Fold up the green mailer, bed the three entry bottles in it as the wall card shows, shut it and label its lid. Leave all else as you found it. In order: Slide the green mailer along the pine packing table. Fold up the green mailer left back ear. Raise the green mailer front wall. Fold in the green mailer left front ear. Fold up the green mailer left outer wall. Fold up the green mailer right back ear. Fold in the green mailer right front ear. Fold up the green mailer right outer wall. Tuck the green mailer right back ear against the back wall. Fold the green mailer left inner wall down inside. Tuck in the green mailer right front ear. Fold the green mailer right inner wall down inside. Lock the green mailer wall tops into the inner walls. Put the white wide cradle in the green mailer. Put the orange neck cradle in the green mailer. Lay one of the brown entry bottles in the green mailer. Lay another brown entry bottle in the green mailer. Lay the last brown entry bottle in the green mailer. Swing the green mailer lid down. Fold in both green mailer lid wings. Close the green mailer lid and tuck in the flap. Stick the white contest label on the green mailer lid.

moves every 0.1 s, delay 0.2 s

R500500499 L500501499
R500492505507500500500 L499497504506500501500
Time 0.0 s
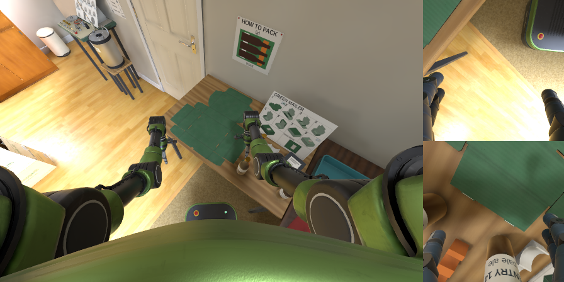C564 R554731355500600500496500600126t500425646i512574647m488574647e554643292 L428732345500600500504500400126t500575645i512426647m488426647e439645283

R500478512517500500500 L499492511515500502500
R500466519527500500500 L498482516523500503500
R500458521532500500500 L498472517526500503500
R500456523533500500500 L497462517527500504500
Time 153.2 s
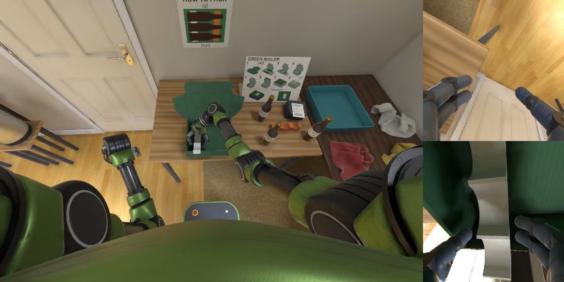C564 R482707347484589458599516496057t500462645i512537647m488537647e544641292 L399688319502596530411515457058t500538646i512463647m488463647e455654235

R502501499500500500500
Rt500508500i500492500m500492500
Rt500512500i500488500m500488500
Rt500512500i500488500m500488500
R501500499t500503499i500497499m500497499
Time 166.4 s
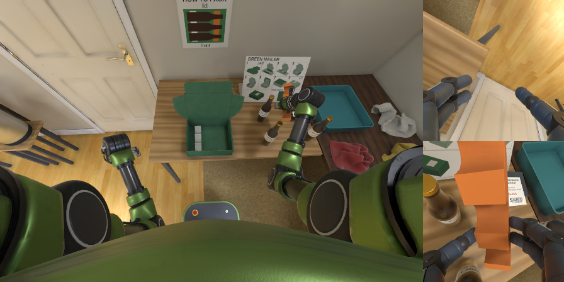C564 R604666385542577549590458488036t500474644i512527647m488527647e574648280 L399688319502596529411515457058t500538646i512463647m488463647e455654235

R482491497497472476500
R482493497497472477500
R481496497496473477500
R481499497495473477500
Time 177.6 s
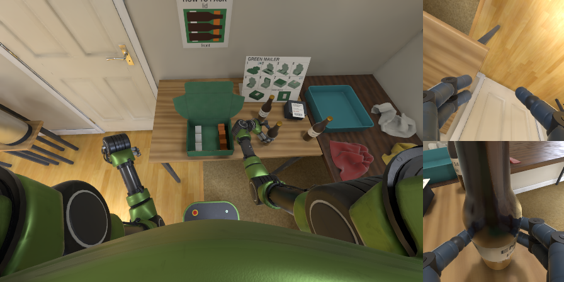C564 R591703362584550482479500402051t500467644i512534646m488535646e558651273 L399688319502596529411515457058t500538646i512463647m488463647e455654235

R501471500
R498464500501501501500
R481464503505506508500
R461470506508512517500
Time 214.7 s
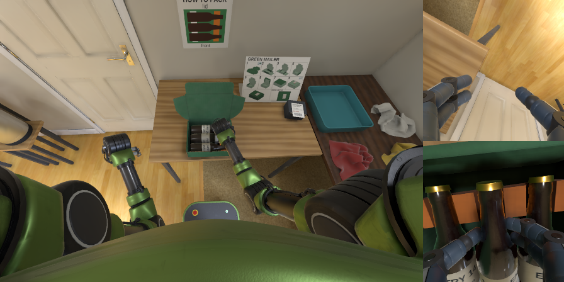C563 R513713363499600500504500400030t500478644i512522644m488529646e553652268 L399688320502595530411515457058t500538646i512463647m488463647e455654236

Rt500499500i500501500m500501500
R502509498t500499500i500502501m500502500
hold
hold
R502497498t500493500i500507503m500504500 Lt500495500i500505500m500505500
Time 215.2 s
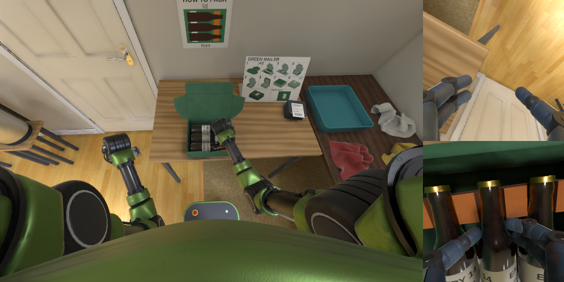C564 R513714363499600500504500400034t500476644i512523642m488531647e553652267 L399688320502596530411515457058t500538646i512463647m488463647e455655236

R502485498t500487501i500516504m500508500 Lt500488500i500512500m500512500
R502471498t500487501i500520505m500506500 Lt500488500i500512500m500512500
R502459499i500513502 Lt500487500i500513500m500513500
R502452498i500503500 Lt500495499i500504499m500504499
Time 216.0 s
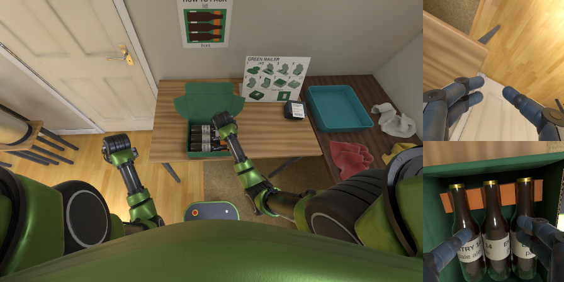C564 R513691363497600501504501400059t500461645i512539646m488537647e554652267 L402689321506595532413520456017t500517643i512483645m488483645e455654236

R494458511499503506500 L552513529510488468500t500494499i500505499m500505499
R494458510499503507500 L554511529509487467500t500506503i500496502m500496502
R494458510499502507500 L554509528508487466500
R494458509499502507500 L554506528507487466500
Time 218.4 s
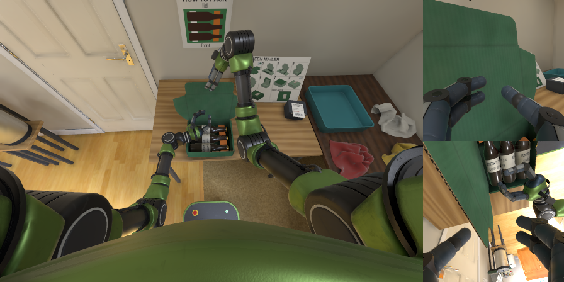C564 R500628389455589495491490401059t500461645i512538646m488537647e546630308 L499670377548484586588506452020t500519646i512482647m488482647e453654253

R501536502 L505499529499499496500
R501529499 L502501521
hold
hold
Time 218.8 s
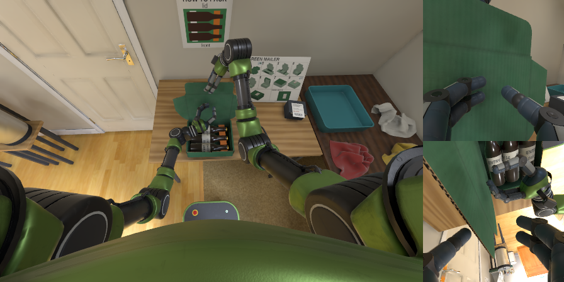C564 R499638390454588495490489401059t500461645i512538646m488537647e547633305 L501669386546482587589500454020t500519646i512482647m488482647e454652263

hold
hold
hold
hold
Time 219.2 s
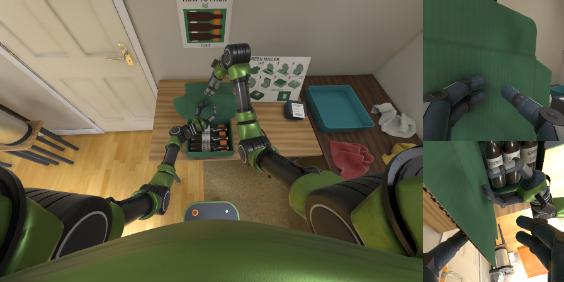C564 R499639390454589495490489401059t500461645i512538646m488537647e547633304 L501669386546482587589500454020t500519646i512482647m488482647e454652264

R502501500
R503502500
L501501499
hold
hold
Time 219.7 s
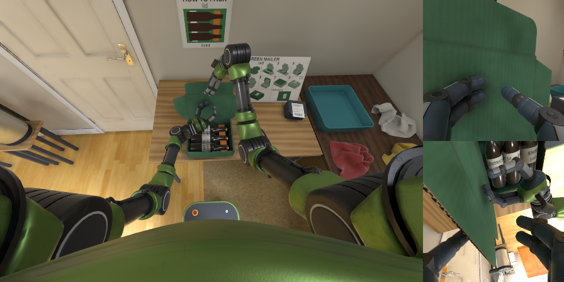C564 R500639391454589495490489401059t500461645i512538646m488537647e547633304 L501669386546483587589500454020t500519646i512482647m488482647e454652264

hold
R502497483499500500500
R503496467498500500500
R503501455496500500500
R504511453494500501500
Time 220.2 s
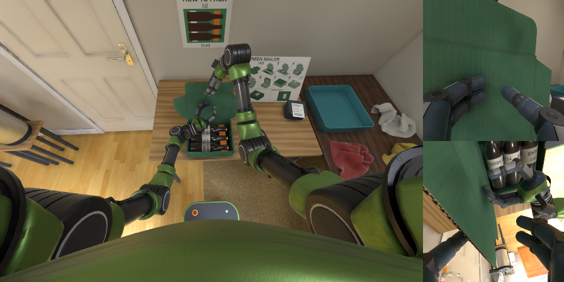C564 R500638386454589495490489401061t500460645i512538646m488537647e548635302 L501669386546483587589500454019t500519646i512482647m488483646e454652263

R503524458492500501500
R504536466492499501500t500506500 Lm500494503
R503544479491499501500t500507501 L503500505m500493504
R502545489492499501500t500506501 Lm500492504
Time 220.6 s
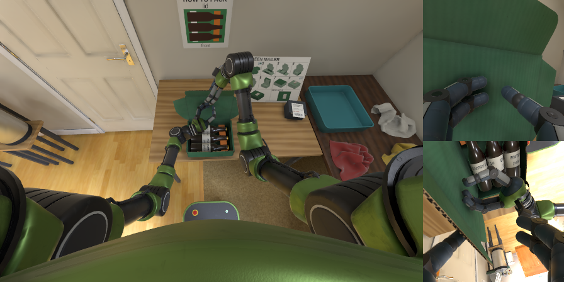C563 R501643374453588490490484402063t500458645i512538646m488537647e549641294 L500669386545483587589500454017t500519646i512483646m488487644e455652264

R502533496t500507501 Lm500491504
R502517498 Lm500491503
R501491501500500500500 Lm500492502
R501472503503500499500t500499500
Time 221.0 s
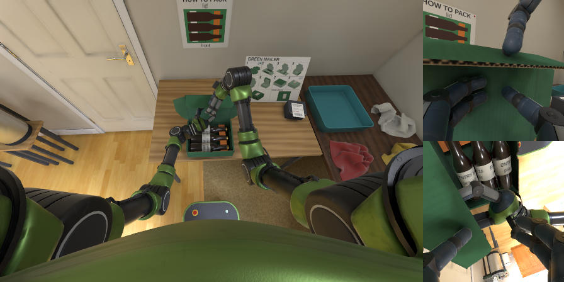C564 R501653370452587485491478403057t500464646i512538646m488537647e550644289 L500669386546483587589500454019t500519646i512482647m488483647e454652264

R500460512506500499500t500498500 Lm500495501
R500459520506500499500t500497500 L502500496m500501499
R501458519505500500500t500496500 L503500482m500504498
R502459513 L505499468m500505498
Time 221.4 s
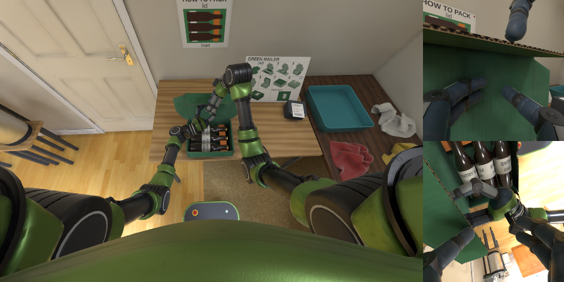C564 R500644373453588488491482402056t500464646i512538646m488537647e549641294 L500669386546482587589500454022t500519646i512482647m488477649e454652264

R502469505 L505499468
hold
R501495498 L502499492
hold
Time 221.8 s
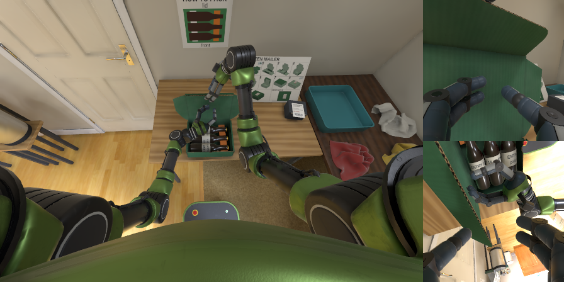C564 R500632377453588491491485402059t500461646i512538646m488537647e548636300 L501668378546483587589500454020t500519646i512482647m488481647e454654254

hold
hold
R506499495494507507500t500491500i500508500m500509500 L496501499499501501500t500508500i500492500m500492500
R510498490489514514500t500485500i500515500m500516500 L490500498t500517500i500483500m500484500
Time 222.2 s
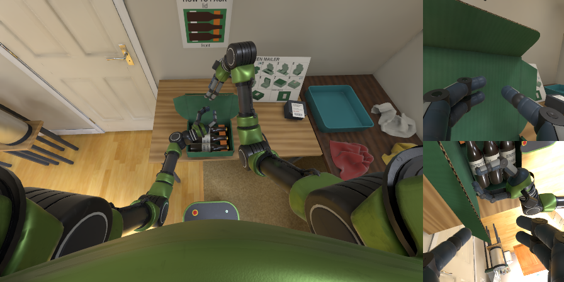C564 R500631377453588491491485402059t500461646i512538646m488537647e547636301 L501668377546483587589500454020t500519646i512482647m488482646e454654254

R514498486484520520500i500513500m500514500 L484501497498502502500t500523500i500476500m500476500
R515498485482521522500 L483501498497502503500t500526500i500473500m500473500
R514499486481521523500 L483501498496502503500t500520500i500479500m500479500
R514500486480521522500 L483500499496502503500t500512499
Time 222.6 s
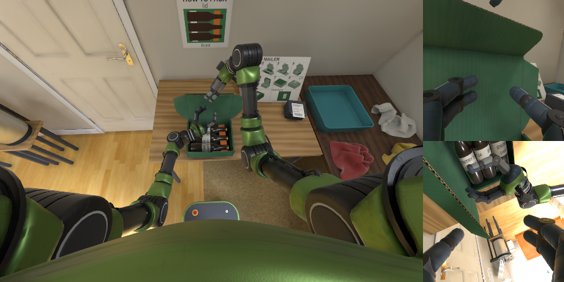C564 R502630374439578489479471407086t500448646i512551647m488551647e552638298 L498668377547485587588501452057t500538646i512463647m488463647e453654253

R514502488480521522500 L482500499496501503500
R515503488479521521500 L482499498497501503500
R515505490479521521500 L482500498497501503500
R516507492478521520500 L482500498497502503500
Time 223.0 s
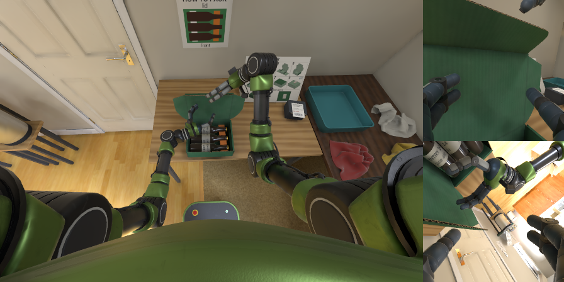C564 R506630370419558492469444423089t500447646i512552646m488553647e558643292 L491668376549490586587502450089t500554645i512447647m488447647e452654252

R516509495478521520500 L483499498496502503500
R516511497478520519500 L482499499496501503500
R516513499477520519500 L483499499496501503500
R517514500476520518500 L482499499496501504500
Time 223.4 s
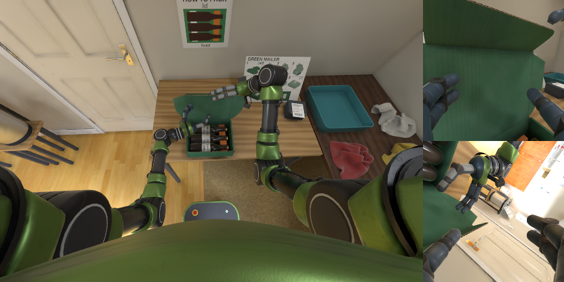C564 R510631368407536502468420448089t500446646i512552646m488553647e562646285 L485668376551495586586502449090t500554645i512447647m488447647e451654252

R517516501476520518500 L483499498496502504500
R518516502476520517500 L483499498496501504500
R518517503475519517500 L483499499496501503500
R519517503475519517500 L483499499496501504500
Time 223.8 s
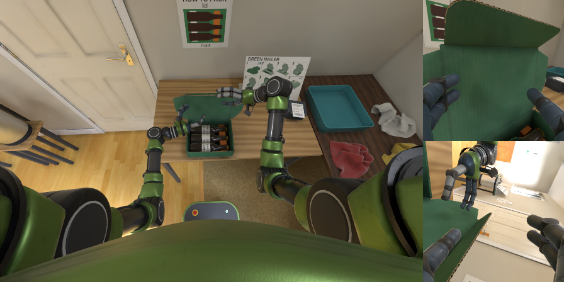C564 R515635369403518517479405479089t500446646i512552646m488553647e565649278 L478668376553501585585503447090t500554645i512447647m488447647e450654253

R519518504474519516500 L483499499496501504500
R520519505474519516500 L483499499495501504500
R520519506474518516500 L483498499495501504500
R520519506473518516500 L483498499495501504500
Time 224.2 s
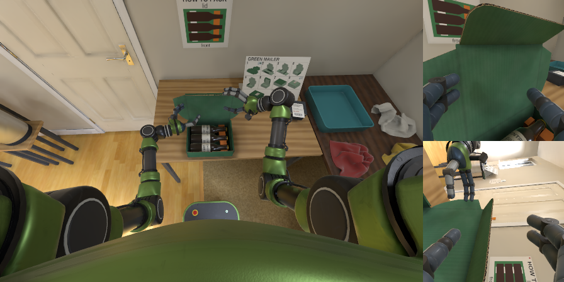C564 R521640371406507535496401511089t500446646i512552646m488553647e566651273 L472668375554508584584504446090t500554645i512447647m488447647e449654254

R521519507473518515500 L484498499496501504500
R521519507473518515500 L484498500496501504500
R522520507473517515500 L484498501495501504500
R522520507472517515500 L484498501495501504500
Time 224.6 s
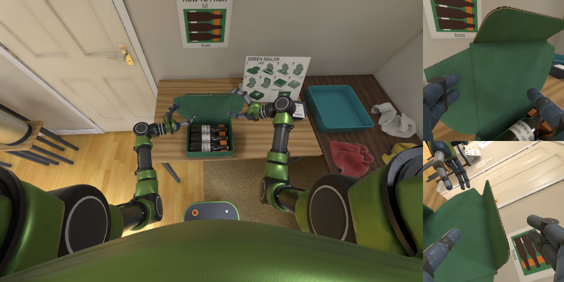C564 R528647374416505554522412542089t500446646i512552646m488553647e567652269 L465667375554515583583505445090t500554645i512447647m488447647e448654256

R522521507472516515500 L484499501495501504500
R523521507471516515500 L484498501495501504500
R523521507471516515500 L485498502495502505500
R524520508471515515500 L485497503495502505500
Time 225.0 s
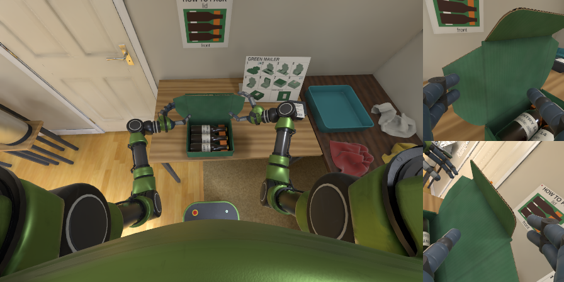C564 R535653376425510566543432559089t500446646i512552646m488553647e568652268 L460667376554521581582505443090t500554645i512447647m488447647e446653259

R524519507471515514500 L485497504495501505500
R525519507471514514500 L485497504495501504500
R526519506470514514500 L486498504495501504500
R525518506472513514500 L487498504495501504500
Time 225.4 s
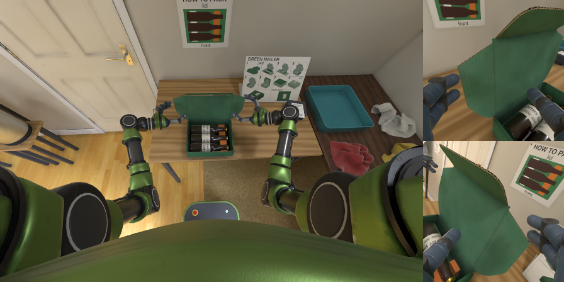C564 R542659379435522573563463568089t500446646i512552646m488553647e569652269 L455666377555529579581506442090t500554645i512447647m488447647e444652263

R519514504480510510500 L491498503496500503500
R510508502489505505500 L496499501
L499500500499500501500
L501500499
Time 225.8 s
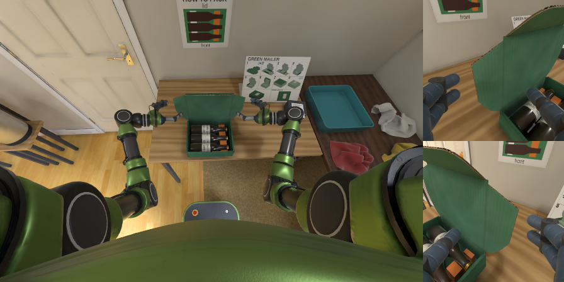C564 R550665381441534573576492565089t500446646i512552646m488553647e571651271 L450665378554535577580506441090t500554645i512447647m488447647e442651266

hold
hold
hold
R495506509 L509505509
R488510519499500500500 L515509519499500500500
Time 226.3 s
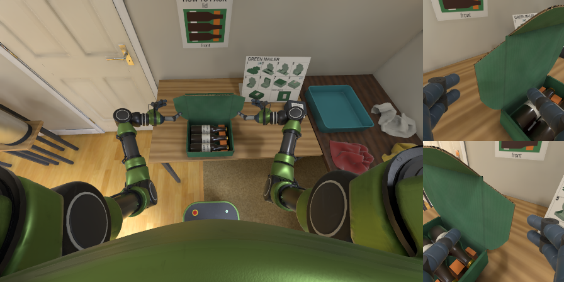C564 R550665381441536573576494565089t500446646i512552646m488553647e571651271 L450665378554536576580506440090t500554645i512447647m488447647e442651266

R482513527 L521513527
R481513528498500500500 L521513528498500500500
R486510520 L515509520
L508504510
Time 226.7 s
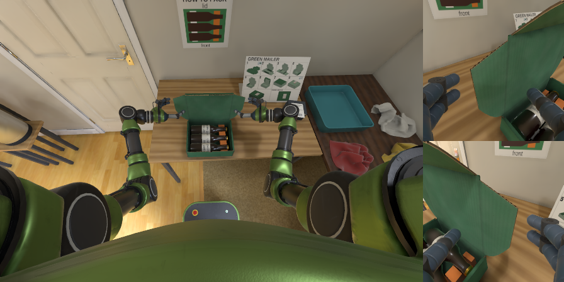C564 R544669389441537572576495565089t500446646i512552646m488553647e571649277 L456669387554537576580505440090t500554645i512447647m488447647e442649272

hold
hold
hold
hold
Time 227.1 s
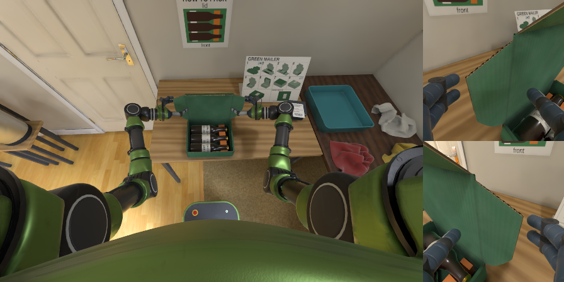C564 R543669391441537572576495565089t500446646i512552646m488553647e571649279 L457670388554537576580505440090t500554645i512447647m488447647e442648274

Rt500504500i500494500m500495500 Lt500494500i500504500m500504500
hold
Rt500504500 Lt500494500i500504500m500504500
Rt500504500i500494500m500495500 Lt500494500i500504500m500505500
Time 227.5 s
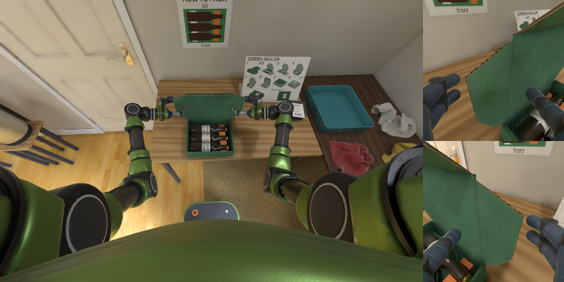C564 R543670391441537572576495565083t500449646i512549646m488550647e571649279 L457670388554537576580505440083t500550645i512449647m488450647e442648274

Rt500505500i500495500m500495500 Lt500494500i500504500
Ri500495500m500495500 Lt500495500i500504500m500505500
Rt500505500i500495500m500495500 Lt500495500i500505500m500505500
Rt500505500i500495500m500495500 Lt500495500i500505500m500505500
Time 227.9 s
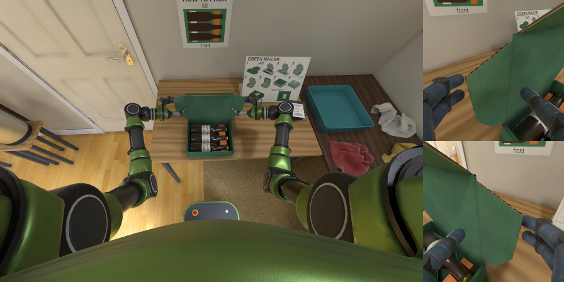C564 R543669391441537572576495565072t500454646i512543646m488544647e571649279 L457670388554537576580505440072t500544645i512454647m488454647e442648274

Rt500505500i500495500m500495500 Lt500495500i500505500m500505500
Rt500505500i500495500m500495500 Lt500495500i500505500m500505500
Rt500505500i500495500m500495500 Lt500495500i500505500m500505500
Rt500505500i500495500m500495500 Lt500495500i500505500m500505500
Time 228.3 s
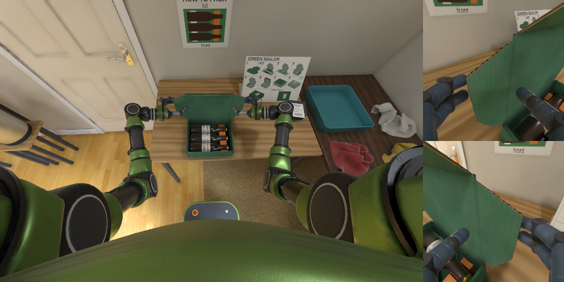C564 R543669391441537572576495565060t500460646i512537646m488538647e571649279 L457670388554537576580505440059t500537645i512460647m488461647e442648274

Rt500505500i500495500m500495500 Lt500495500i500505500m500505500
Rt500505500i500495500m500495500 Lt500495500i500505500m500505500
Rt500505500i500495500m500495500 Lt500495500i500505500m500505500
Rt500505500i500495500m500495500 Lt500495500i500505500m500505500
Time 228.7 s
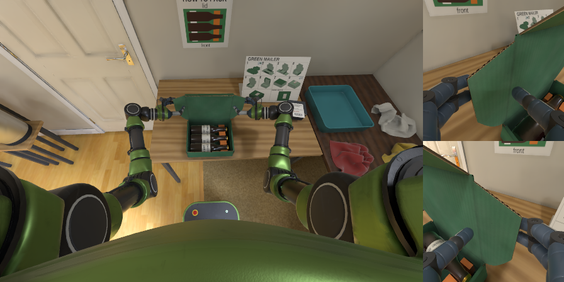C564 R543669391441537572576495565049t500466646i512531646m488534647e571649279 L457670388554537576580505440048t500531645i512466647m488467647e442648274

Rt500505500i500495500m500495500 Lt500495500i500505500m500505500
Rt500506500i500495500m500499500 Lt500495500i500506500m500505500
Rt500506500i500495500 Lt500495500i500506500m500506500
Rt500506500i500495500 Lt500495500i500506500m500506500
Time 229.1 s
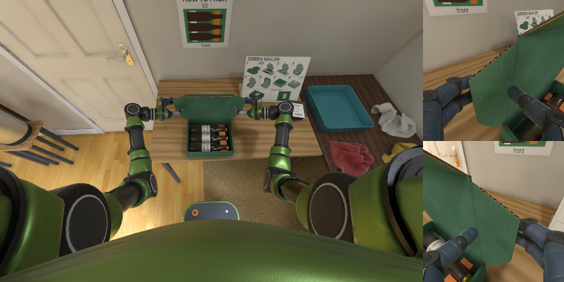C564 R543669391441537572576495565038t500473646i512525646m488530647e571649279 L457670388554537576580505440036t500525645i512472647m488472647e442648274

Rt500506500i500495500 Lt500495500i500506500m500506500
Rt500506500i500500501 Lt500495500i500506500m500506500
Rt500506500i500501500 Lt500495500i500506500m500506500
Rt500506500 Lt500495500i500506500m500506500
